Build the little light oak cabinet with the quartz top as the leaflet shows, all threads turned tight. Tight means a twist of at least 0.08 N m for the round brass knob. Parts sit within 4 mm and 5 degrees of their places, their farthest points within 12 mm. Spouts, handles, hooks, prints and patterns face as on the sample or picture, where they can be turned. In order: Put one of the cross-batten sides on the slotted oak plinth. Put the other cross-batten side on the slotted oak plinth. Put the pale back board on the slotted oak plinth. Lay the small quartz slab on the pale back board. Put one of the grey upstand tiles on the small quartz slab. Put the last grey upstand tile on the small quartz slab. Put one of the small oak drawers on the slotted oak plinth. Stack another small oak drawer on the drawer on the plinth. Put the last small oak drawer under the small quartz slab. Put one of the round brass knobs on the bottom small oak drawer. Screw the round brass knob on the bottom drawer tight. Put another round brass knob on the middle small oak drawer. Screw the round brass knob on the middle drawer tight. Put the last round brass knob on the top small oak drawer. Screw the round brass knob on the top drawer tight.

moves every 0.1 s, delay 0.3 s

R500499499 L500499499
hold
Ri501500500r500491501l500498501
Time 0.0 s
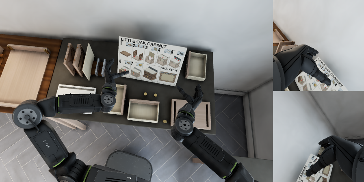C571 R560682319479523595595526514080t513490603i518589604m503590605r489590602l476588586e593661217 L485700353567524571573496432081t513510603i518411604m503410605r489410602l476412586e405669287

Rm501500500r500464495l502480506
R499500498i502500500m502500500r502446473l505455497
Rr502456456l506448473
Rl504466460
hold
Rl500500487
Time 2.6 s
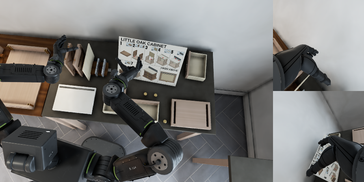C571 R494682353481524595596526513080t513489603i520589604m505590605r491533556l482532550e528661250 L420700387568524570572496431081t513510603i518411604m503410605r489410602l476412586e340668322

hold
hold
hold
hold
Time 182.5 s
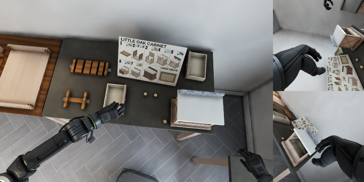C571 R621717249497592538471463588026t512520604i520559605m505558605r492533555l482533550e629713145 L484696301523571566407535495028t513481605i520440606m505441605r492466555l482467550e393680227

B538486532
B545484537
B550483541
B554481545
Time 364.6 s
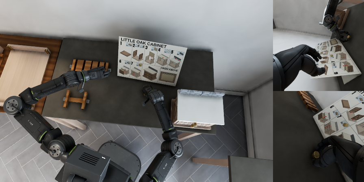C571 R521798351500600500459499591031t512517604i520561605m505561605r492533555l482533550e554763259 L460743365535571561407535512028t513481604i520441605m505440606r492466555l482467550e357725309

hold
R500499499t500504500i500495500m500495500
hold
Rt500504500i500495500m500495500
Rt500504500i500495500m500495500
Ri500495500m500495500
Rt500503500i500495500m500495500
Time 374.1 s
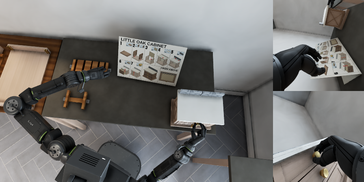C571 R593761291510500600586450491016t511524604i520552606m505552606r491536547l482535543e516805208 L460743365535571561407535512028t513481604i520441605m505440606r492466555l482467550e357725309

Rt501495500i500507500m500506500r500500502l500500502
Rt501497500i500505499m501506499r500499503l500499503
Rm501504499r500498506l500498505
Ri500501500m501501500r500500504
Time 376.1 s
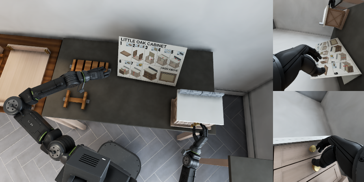C571 R595766290492516598573434517029t512519604i520561605m505559605r492534555l482533550e555779174 L460743365535571561407535512028t513481604i520441605m505440606r492466555l482467550e357725309

R477494501499500488500e488512502
R494508500499500488500e516480491
R510519499499500488500i501505501e534460489
R523523498499500488500e540453493
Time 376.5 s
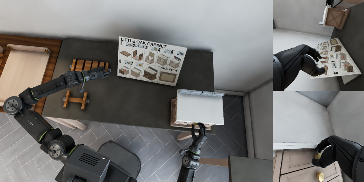C571 R590759290494519598564426518026t512519604i519556605m505559605r492534555l482533550e552782175 L460743365535571561407535512028t513481604i520441605m505440606r492466555l482467550e357725309

R528521496499500488500i500501500e533461500
R522506498498500489500i500499500m499494499e522473502
R510489498498500489500e512482500
R488478499499500489500m500499500e500496496
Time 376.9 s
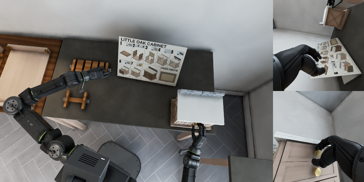C571 R592764290498520598552416519032t512519604i521563606m505564606r492534555l482533550e559773173 L459743365535571561407535512028t513481604i520441605m505440606r492466555l482467550e357725309

R471479500499500488500e491509495
R467491502499500488500e489514497
R477502502499500488500e494508499
R498511500499499489500i500501500e506493502
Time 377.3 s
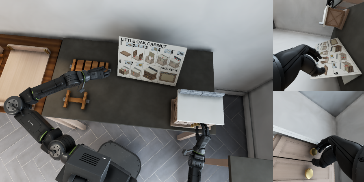C571 R596762290500522597541411520028t512519604i520560605m505559605r492534555l482533550e565766173 L460743365535571561407535512028t513481604i520441605m505440606r492466555l482467550e357725309

R517515498499499489500e515482505
R530513496499499488500e520476508
R533508495499500488500e518478509
R521496497499500488500
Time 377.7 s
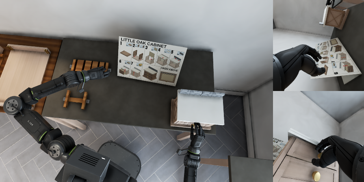C571 R588762291504523597529407521028t512519604i520559605m505559605r492534555l482533550e562769172 L460743365535571561407535512028t513481604i520441605m505440606r492466555l482467550e357725309

R504486499498500489500
R482483501499500492500i499497499
R466489502499500495500i500499500
R466500502
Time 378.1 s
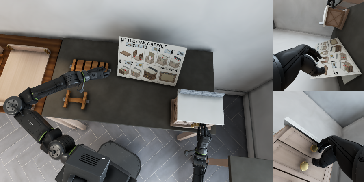C571 R598764290507524597513404523029t512519604i520561606m505560605r492534555l482533550e568761174 L460743365535571561407535512028t513481604i520441605m505440606r492466555l482467550e357725309

R478507501500500499500
R500510499
R519510497
R531507496
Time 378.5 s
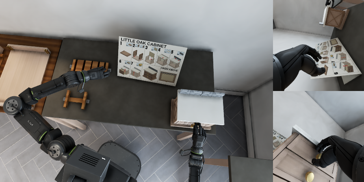C571 R588761290508525597508403524028t512519604i520560605m505559605r492534555l482533550e566763172 L460743365535571561407535512028t513481604i520441605m505440606r492466555l482467550e357725309

R533503496
R521495497
R505487499i498495499
R482486501i499496499
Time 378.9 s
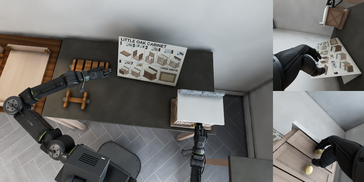C571 R594764290508524597507403524031t512519604i521562606m505562606r492534555l482533550e567762173 L460743365535571561407535512028t513481604i520441605m505440606r492466555l482467550e357725309

R466490502i500499500
R465500502
R477507501m500501500
R500511499
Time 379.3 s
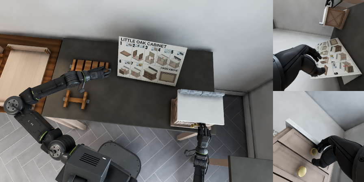C571 R595761290508525597508403524027t512519604i520559605m505559605r492534555l482533550e569760174 L460743365535571561407535512028t513481604i520441605m505440606r492466555l482467550e357725309

R520510497
R532507496
R533503496
R521495497m500495500
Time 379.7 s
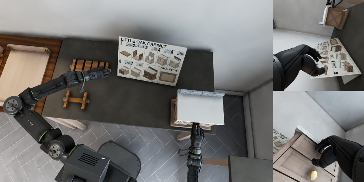C571 R589763291508524597508403524028t512519604i520559605m505560605r492534555l482533550e565765172 L460743365535571561407535512028t513481604i520441605m505440606r492466555l482467550e357725309

R505487498i498495499m500498500e505489498
R482486500i499495499
R466490502i500499500
R469495502m500501500
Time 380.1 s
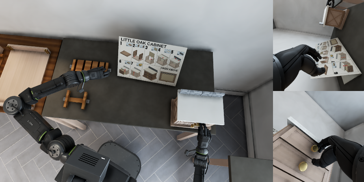C571 R598763290508524597507403524029t512519604i521561606m505560605r492534555l482533550e569760175 L460743365535571561407535512028t513481604i520441605m505440606r492466555l482467550e357725309

Ri500501500
R495499500
hold
Rm500502500
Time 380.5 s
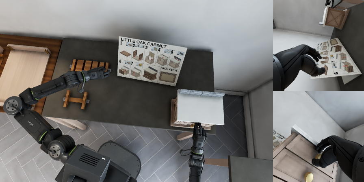C571 R589760290508525597508403524027t512519604i520559605m505558605r492534555l482533550e567762172 L460743365535571561407535512028t513481604i520441605m505440606r492466555l482467550e357725309

hold
R498500499
R495504498m500502501
R494509496
R504511495
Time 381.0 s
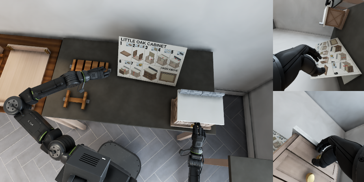C571 R589760290508524597508403524028t512519604i520559605m505559605r492534555l482533550e566763172 L460743365535571561407535512028t513481604i520441605m505440606r492466555l482467550e357725309

R519510495m500499500
R531507496
R534504496500501500500
R522495497m499492498
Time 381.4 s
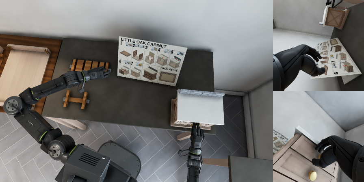C571 R588763290508524597508403524029t512519604i520559605m505561605r492534555l482533550e566763172 L460743365535571561407535512028t513481604i520441605m505440606r492466555l482467550e357725309

R505487497i499496500
R481485500i499497500m500499500
R465491502m500501500
R465500503
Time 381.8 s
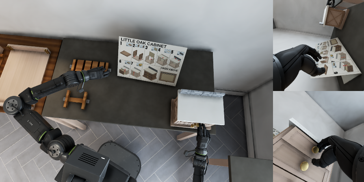C571 R597764289508524597507403524029t512519604i520562605m505560605r492534555l482533550e569760174 L460744365535571561407535512028t513481604i520441605m505440606r492466555l482467550e357725309

R478507502i500501500
R500510499
R519510497
R531507496
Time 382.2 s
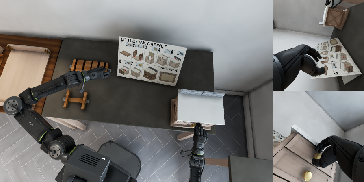C571 R589761289509524597507403524028t512519604i519559605m505559605r492534555l482533550e566763171 L460743365535571561407535512028t513481604i520441605m505440606r492466555l482467550e357725309

R534504496
R522495496m499493499
R505487497i500497500
R481485500i500497499m500499500e497499493
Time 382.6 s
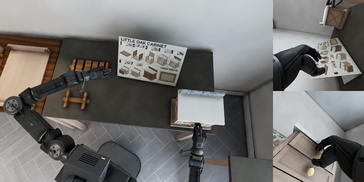C571 R592764290509524597507403523031t512519604i520560605m506566606r492534555l482533550e567762173 L459743365535571561407535512028t513481604i520441605m505440606r492466555l482467550e357725309

R465490503
R465500503m500501500
R478507502i500501500
R501511499
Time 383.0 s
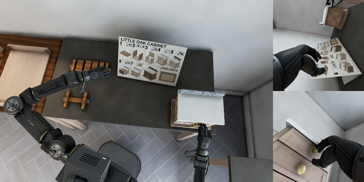C571 R596761289509524597508403524028t512519604i520560605m505559605r492534555l482533550e569759173 L460743365535571561407535512028t513481604i520441605m505440606r492466555l482467550e357725309

R519510497
R531507496
R533504495m500497499
R522495496m500494498
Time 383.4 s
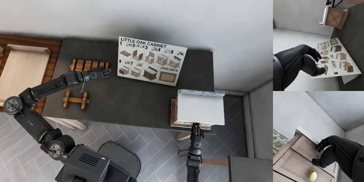C571 R588763290509524597508403524028t512519604i520559605m505560605r492534555l482533550e566764172 L460743365535571561407535512028t513481604i520441605m505440606r492466555l482467550e357725309

R505487497i499494500m500497499
R482485500
R465491502i500498500m500501500
R465500503
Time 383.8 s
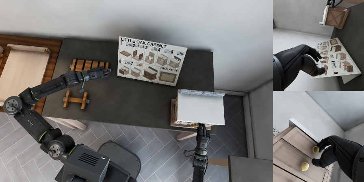C571 R597764289509524597507403524029t512519604i520562605m505560605r492534555l482533550e569759174 L460743365535571561407535512028t513481604i520441605m505440606r492466555l482467550e357725309

R477507502i500501500
R501510499
R519510497
R532507496
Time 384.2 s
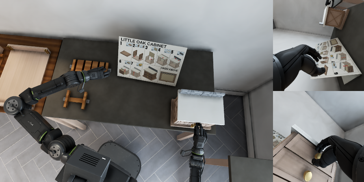C571 R589761290509524597508403524028t512519604i520559605m505560605r492534555l482533550e566762171 L460743365535571561407535512028t513481604i520441605m505440606r492466555l482467550e357725309

R533504496
R521495496m499494499
R505487497i499495500
R482485500i499495499m500499500e496499493
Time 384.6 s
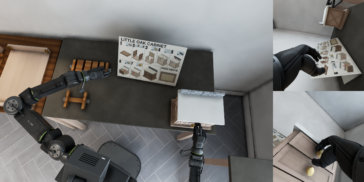C571 R592764290509524597507403523031t512519604i520560605m506565606r492534555l482533550e567762173 L460743365535571561407535512028t513481604i520441605m505440606r492466555l482467550e357725309

R466491502i499498499
R465500503
R477507502i500501500
R500510499
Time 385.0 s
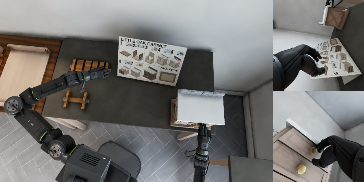C571 R596761289509524597508403524028t512519604i520559606m505559605r492534555l482533550e569759173 L460743365535571561407535512028t513481604i520441605m505440606r492466555l482467550e357725309

R519510497
R532507496
R534503495
R522495496
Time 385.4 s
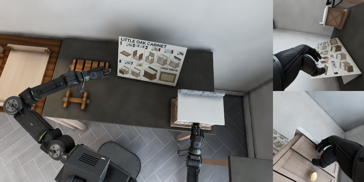C571 R587762290509524597508403524027t512519604i519559605m505559605r492534555l482533550e566763172 L460743365535571561407535512028t513481604i520441605m505440606r492466555l482467550e357725309

R504487498
R481486501
R465491502
R466500502
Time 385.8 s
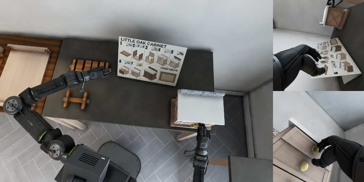C571 R597764289509524597507403523030t512519604i520562605m506560605r492534555l482533550e569759174 L460743365535571561407535512028t513481604i520441605m505440606r492466555l482467550e357725309

R478507501
R500510499
R519510498500500501500
R530508496501500507500
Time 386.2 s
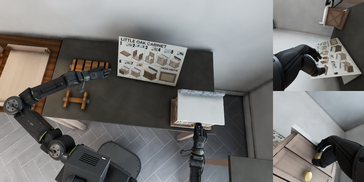C571 R589761290509524597508403524028t512519604i520559605m506560605r492534555l482533550e566762172 L460743365535571561407535512028t513481604i520441605m505440606r492466555l482467550e357725309

R532506496502500514500
R521500497508501517500m499494499e500508507
R507491500514503516500e491523508
R492488503519505513500m500499500
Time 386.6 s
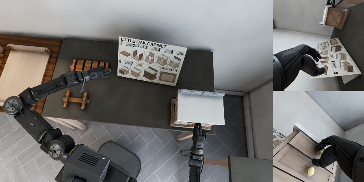C571 R592764290509524597509403523031t512519604i520560605m506565606r492534555l482533550e567762173 L460743365535571561407535512028t513481604i520441605m505440606r492466555l482467550e357725309

R483490504520505511500m500501500
R485495502515504507500m500501500
R491498501
hold
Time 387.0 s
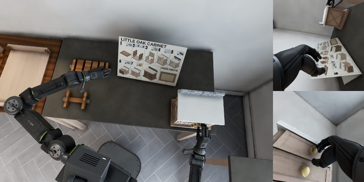C571 R597762290507512599528404510028t512519604i520560605m505559605r492534555l482533550e565768175 L460743365535571561407535512028t513481604i520441605m505440606r492466555l482467550e357725309

hold
hold
R499499499t500502500i500498500m500498500
Rt500507500i500496500m500495500
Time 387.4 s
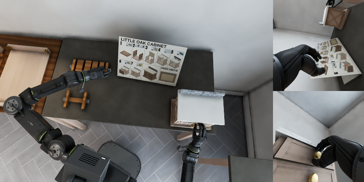C571 R593761291510500599534406496028t512519604i520559605m505560605r492534555l482533550e560776178 L460743365535571561407535512028t513481604i520441605m505440606r492466555l482467550e357725309

R499500499t500504500i500496500
Rt500503500i500496500m500495500
Rt500498500i500496500m500495500
Ri500496500m500498500
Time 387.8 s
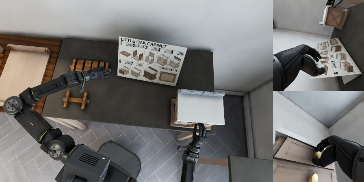C571 R593761291510500599534406496022t512522604i520557605m505557605r492534555l482533550e560776178 L460743365535571561407535512028t513481604i520441605m505440606r492466555l482467550e357725309

Rt501510498i499496499m500495498
Rt504530488i498488495m499486493r500500498l500500498
Rt507545472i497479489m498477486l501500498
Rt507541471i497479489m498478486r500500498
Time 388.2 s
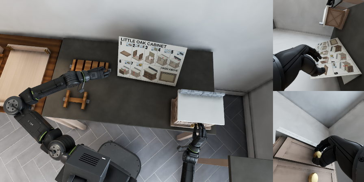C571 R593761291510500599534406496019t512522604i520552605m505554606r492534555l482533550e560776178 L460743365535571561407535512028t513481604i520441605m505440606r492466555l482467550e357725309

Rt504533478i498485492m499481489r500500498l501501498
Rt503535475i498485492m499478487r500500498
R500499498500500501500i497486493m499478487r500500498l500500498
Rt501531479i497488494m500480488r500500498l500500498
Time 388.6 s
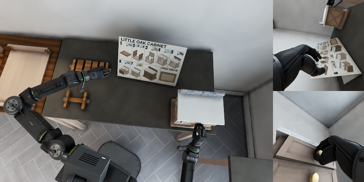C571 R593761291510500599534406496002t516533601i519545602m505551603r492534553l482533548e560776179 L460743365535571561407535512028t513481604i520441605m505440606r492466555l482467550e357725309

R501499498500500502500t500528482i498489495m501483491r500500498
R501499497500499504500t498525485i499491495m501485492r500500498l500500498
R501500498500499506500t497522488i499492497m501486493r500501498
R501500501501499510500t496521489i500493497m501487494r500501498l500501498
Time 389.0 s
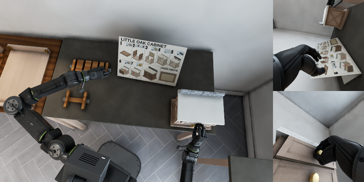C571 R593761291511500599534406496001t517534601i519545602m504550603r492534551l482533546e560777179 L460743365535571561407535512028t513481604i520441605m505440606r492466555l482467550e357725309

R501501503501500514500t496520490i499495498
R501501503501500518500t496518491i499497499m501485493r500501499
R502501503502500521500t496518491i499498499r500501499
R501501502502500523500
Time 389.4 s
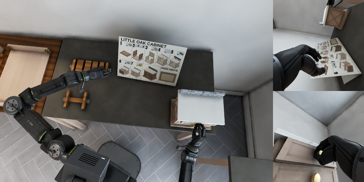C571 R592761291511500599541409495001t515534601i519544602m503551603r492535548l482534543e559778179 L459743365535571561407535512028t513481604i520441605m505440606r492466555l482467550e357725309

R501501501502500524500t496523489i499494498m498482493e470527510
R501502500502499523500
R502502500502499521500t499524488m498480491
R502504501502499515500t498520490i499494498m505483493e481515510
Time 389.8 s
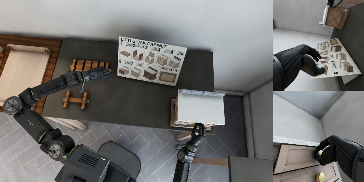C571 R593761292511500599562422493003t514532602i518544602m508552603r492536547l482535543e552785181 L460743365535571561407535512028t513481604i520441605m505440606r492466555l482467550e357725309

Rt495516493i500496499m504485494e489508507
Rt493512494i500498499m502487495
R502502502t492508496i500502500m505489496l500501500
Rt493504498i500504501m503491497
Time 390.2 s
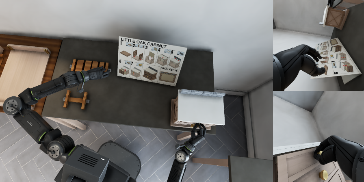C571 R592761292511500599577436491000t515534602i518542602m502551604r492536547l482535543e543793184 L459743365535571561407535512028t513481604i520441605m505440606r492466555l482467550e357725309

Rt493502500i501505502m502493499
Rt495503499i500501501m500495499
R501501501499499499500t499502499i500498499m500498499
R501500501499499497500t501501499m499500499
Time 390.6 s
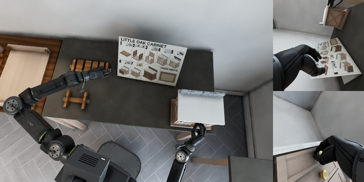C571 R593761292511499599578438491003t515532602i518543602m505552604r492536547l482535543e541793185 L460743365535571561407535512028t513481604i520441605m505440606r492466555l482467550e357725309

R502500500499500493500t501500499i500499498m499501499
R501501500498500487500t500499500i499500500m499501500
R501501499498500478500t499498500i499501500m500502500
R500501499497500470500t498493501i500507501m500506501r500499501l500499501
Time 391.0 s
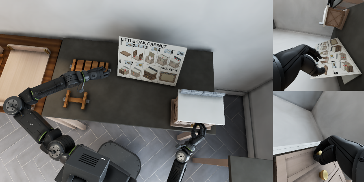C571 R593761292510500599577436492005t515531603i519545603m505553604r492536547l482536543e542793185 L460743365535571561407535512028t513481604i520441605m505440606r492466555l482467550e357725309

R500501498497499465500t496489502i501511502m501508501r500499504l500498502
R500500499496499466500t495488502i501514502r500499503l501498505
R499500499497499476500t496489501i501509501m501502500r500499506l500499503
R499499499498499487500i501506501m500499500l500500502
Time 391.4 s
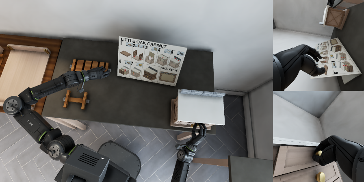C571 R593761292511500599558418493013t516527603i519549603m504557605r492535548l482535543e549788182 L460743365535571561407535512028t513481604i520441605m505440606r492466555l482467550e357725309

Ri500501500r500499504l500500501
Rt501502500i500499500l500500501
R499499499t501504500l500500501
Ri500498500m500498500l501499503
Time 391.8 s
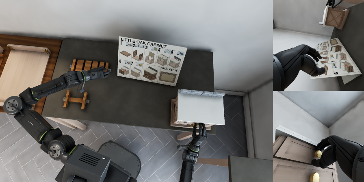C571 R593761292510500599534406497031t511516604i520560605m505560605r492534554l482533547e558779180 L460743365535571561407535512028t513481604i520441605m505440606r492466555l482467550e357725309

R499499497t501508500i500496500m500496500
R500499496t501504500m500496500
R500499496t500504500i500496500m500496500
R500499497501500501500t500503500i500496500m500496500
